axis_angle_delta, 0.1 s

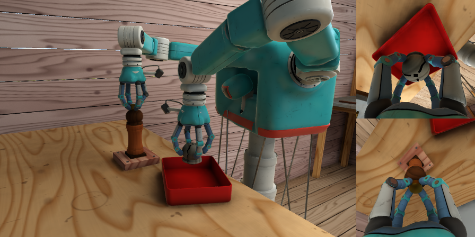R 490 1 191, 0 1 -100, 94 33 0, 19, tips 0 -18 122, 18 0 123, 0 15 122, -15 0 122. L 356 211 102, 0 1 -100, 0 -100 -1, 50, tips 0 33 122, 33 0 123, 0 -31 123, -31 0 123. Camera 572 834 349, -26 -94 -24, -96 27 1

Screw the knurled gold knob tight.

right position: 0.0 0.0 0.1; rotation: 0.00 0.02 -1.00 27.5; gripper: 0.4; thumb: 0.0 2.2 -1.3; index: -3.2 0.0 -2.2; middle: 0.0 -3.0 -2.2; ring: 3.0 0.0 -2.2
left position: 0.0 0.0 0.0; gripper: 3.6; thumb: 0.0 -1.5 -0.5; index: -2.4 -0.8 -0.9; middle: 0.0 2.4 -0.9; ring: 2.1 -0.7 -0.7
